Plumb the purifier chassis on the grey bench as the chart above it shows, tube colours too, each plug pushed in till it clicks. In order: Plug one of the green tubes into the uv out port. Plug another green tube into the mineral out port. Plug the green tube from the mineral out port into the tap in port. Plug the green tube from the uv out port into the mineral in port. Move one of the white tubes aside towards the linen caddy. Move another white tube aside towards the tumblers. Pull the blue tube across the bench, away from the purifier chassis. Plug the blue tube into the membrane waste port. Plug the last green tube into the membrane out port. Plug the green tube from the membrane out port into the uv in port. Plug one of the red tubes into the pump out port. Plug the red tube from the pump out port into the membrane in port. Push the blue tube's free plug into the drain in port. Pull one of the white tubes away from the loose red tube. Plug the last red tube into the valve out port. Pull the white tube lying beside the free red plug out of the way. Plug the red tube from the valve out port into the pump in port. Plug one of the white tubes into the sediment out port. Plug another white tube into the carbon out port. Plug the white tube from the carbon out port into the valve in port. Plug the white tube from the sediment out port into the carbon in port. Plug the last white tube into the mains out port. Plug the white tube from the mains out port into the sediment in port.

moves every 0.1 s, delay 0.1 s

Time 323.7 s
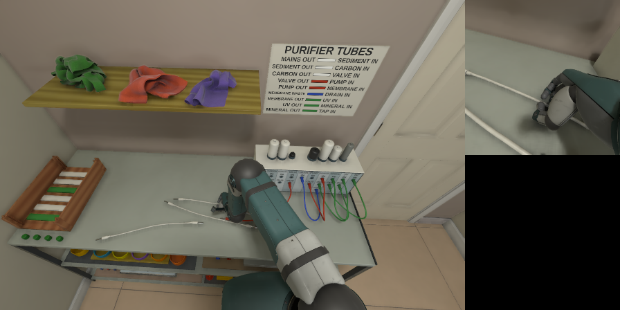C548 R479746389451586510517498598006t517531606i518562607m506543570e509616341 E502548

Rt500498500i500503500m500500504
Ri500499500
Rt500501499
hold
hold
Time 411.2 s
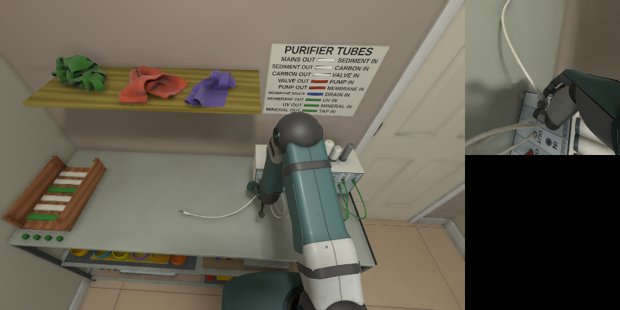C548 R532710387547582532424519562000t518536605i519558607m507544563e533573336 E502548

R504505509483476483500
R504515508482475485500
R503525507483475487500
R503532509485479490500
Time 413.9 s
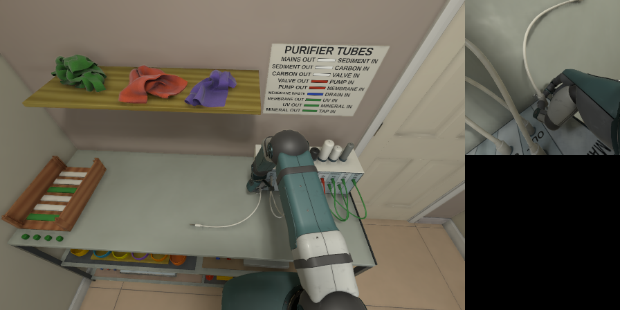C548 R536726402557576531421561495000t518536605i519558607m507544563e533593344 E502548

hold
hold
hold
R500499508
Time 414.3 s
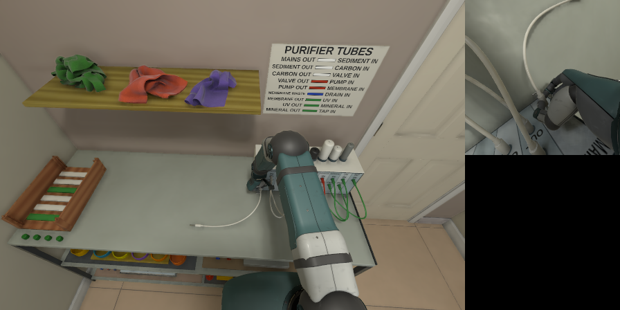C548 R536726403557576531421561495000t518536605i519558607m507544563e533593344 E502548

R501499514500499500500t502515491i503485491
R501500510t501505498i501494498
R500500504t500499500i500501500
R500500500500500500500t500497500i500503500
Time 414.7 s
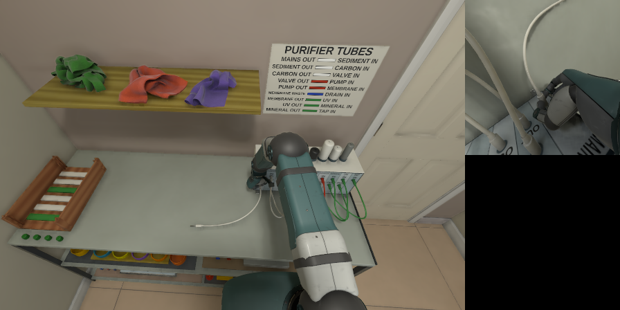C548 R536726406557576532421561494001t519536605i519559607m507544563e534595345 E502548

R500500500t499495500i499505499
R499499500t499494501i499505500m500499505
R498499499m500498507
R498499494504500501500m500498508
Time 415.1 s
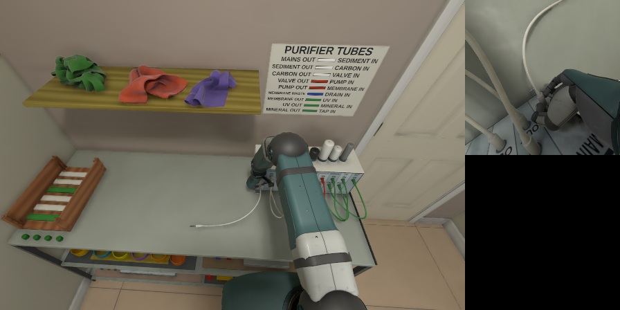C548 R536726406557576532421561495009t518530606i518564607m507544565e533595345 E502548

R498499489509500501500m500500506
R499499487511500501500m500501504
R500499488510500501500m500501503
R501501493506500501500t500503499i500498499m500501501
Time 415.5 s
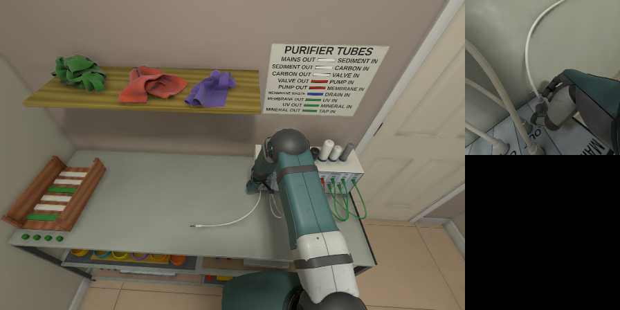C548 R535726403555573540420560502010t518529606i518565607m507543573e533591344 E502548

R501502497t500501500i500500501m500500501
R501502500t500504499i500497499m500500499
R501501500500500500500t500507498i501494498m500500497
Rt500503500i501495500m500500501
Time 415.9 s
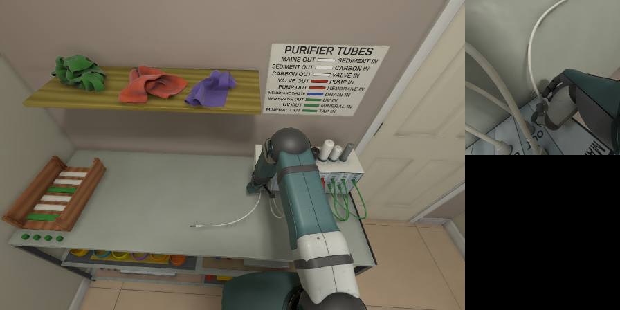C548 R535726401555572543420560504007t518531606i518564607m507543573e533590344 E502548

Rt500502501
Ri500497502
Rt500501501i500496501
Rt500502500i500495500
